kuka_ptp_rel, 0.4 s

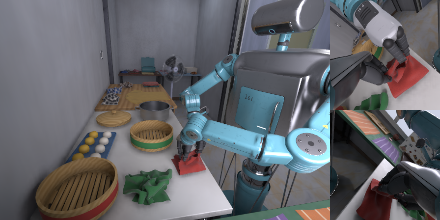R joints 44 35 -58 116 58 -68 -12, 386 -50 856, 0 0 -100, 25 97 0, 0, tips 15 38 125, 22 49 125, 4 49 125. L joints 63 11 -69 74 81 -66 -47, 466 -51 844, 0 0 -100, 14 99 0, 0, tips 16 -36 126, 22 -50 126, 6 -48 125. Torso joints 304. Base. Camera 793 428 1274, -41 -84 -36, -90 42 3

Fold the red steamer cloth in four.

R: PTP_REL {A1 -3.21, A2 3.43, A3 -0.01, A4 -0.85, A5 0.47, A6 4.04, A7 -3.88}
R: GRIP(0.4)
L: PTP_REL {A1 -1.47, A2 -2.86, A3 -0.87, A4 -3.56, A5 -1.62, A6 2.27, A7 -0.10}
L: GRIP(0.6)
